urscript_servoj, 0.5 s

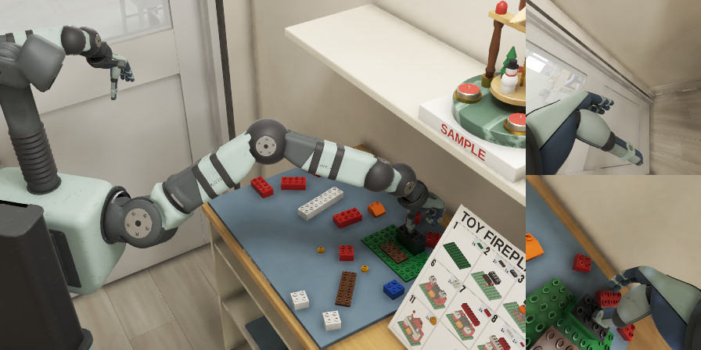R joints 146 45 -73 65 -40 -21 2, 332 -752 69, -1 1 -100, 72 -69 -1, 44, tips 13 10 105, 20 66 105, 5 67 105, -8 34 55. L joints 155 10 53 93 57 -26 -8, 516 58 234, 0 0 -100, -100 0 0, 81, tips 13 10 103, 18 -89 104, 3 -89 105, -11 -90 102. Torso joints 648. Base. Camera -806 -761 1063, 75 25 -61, 28 -96 -5
servoj([2.5408, 0.7776, -1.2679, 1.1300, -0.6895, -0.3613, 0.0389]) # right
rq_move(115) # right
set_thumb([0.013, 0.010, 0.105]) # right
set_index([0.020, 0.066, 0.105]) # right
set_middle([0.005, 0.067, 0.105]) # right
set_ring([-0.008, 0.034, 0.055]) # right
servoj([2.7022, 0.1693, 0.9203, 1.6246, 0.9874, -0.4489, -0.1415]) # left
rq_move(0) # left
set_thumb([0.013, 0.010, 0.103]) # left
set_index([0.018, -0.089, 0.104]) # left
set_middle([0.003, -0.089, 0.105]) # left
set_ring([-0.011, -0.090, 0.102]) # left
set_torso([0.648])
set_base([0.000, 0.000, 0.0000])

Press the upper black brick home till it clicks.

servoj([2.5545, 0.7649, -1.2782, 1.1414, -0.6912, -0.3549, 0.0382]) # right
rq_move(131) # right
set_thumb([0.014, 0.015, 0.105]) # right
servoj([2.7038, 0.1738, 0.9204, 1.6292, 0.9872, -0.4476, -0.1413]) # left
set_base([0.000, 0.000, 0.0004])
